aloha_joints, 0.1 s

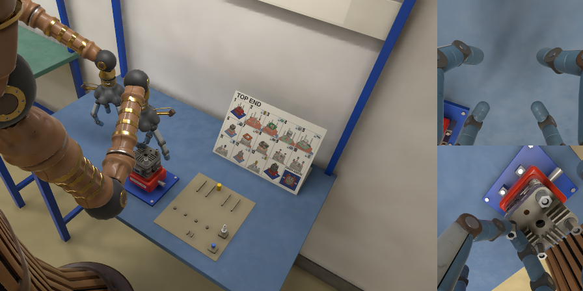R joints -10 15 -38 96 8 -105 -145, 499 124 184, 4 1 -100, -96 -26 -4, 3, tips 0 -10 176, 115 0 177, 0 13 178, -116 0 177. L joints 72 70 -129 103 57 -60 -43, 499 396 115, 0 0 -100, -1 100 0, 101, tips 0 60 179, 61 0 179, 0 -60 179, -60 0 179. Torso joints 692. Base. Camera 73 -745 1108, 49 52 -69, 78 -62 9
[1.265, 1.216, -2.254, 1.797, 0.996, -1.050, -0.743, 0.52, 0.000, 0.060, 0.179, 0.061, 0.000, 0.179, 0.000, -0.060, 0.179, -0.060, 0.000, 0.179, -0.177, 0.257, -0.662, 1.679, 0.143, -1.839, -2.538, 0.02, 0.000, -0.010, 0.176, 0.115, 0.000, 0.177, 0.000, 0.013, 0.178, -0.116, 0.000, 0.177, 0.692, 0.000, 0.000, 0.000]

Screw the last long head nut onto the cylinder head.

[1.264, 1.216, -2.253, 1.796, 0.997, -1.050, -0.744, 0.52, 0.000, 0.060, 0.179, 0.062, 0.000, 0.179, 0.000, -0.060, 0.179, -0.060, 0.000, 0.179, -0.178, 0.255, -0.664, 1.671, 0.141, -1.829, -2.538, 0.00, 0.000, -0.005, 0.173, 0.115, 0.000, 0.177, 0.000, -0.001, 0.170, -0.115, 0.000, 0.177, 0.691, 0.000, 0.000, 0.000]
